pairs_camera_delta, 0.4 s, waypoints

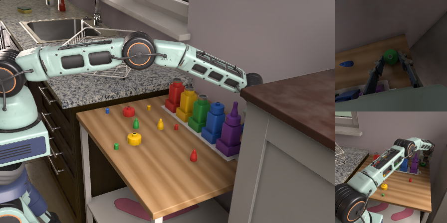R 347 126 1258, 35 70 62, 50 42 -76, 47. Base. Camera 700, 5 -89 -46

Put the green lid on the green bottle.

position x=+0 y=-15 z=-7 rotation rx=+0.0 ry=+0.0 rz=-0.1 grip=-2 | base forward=+0 left=+0 turn_left=+0.0
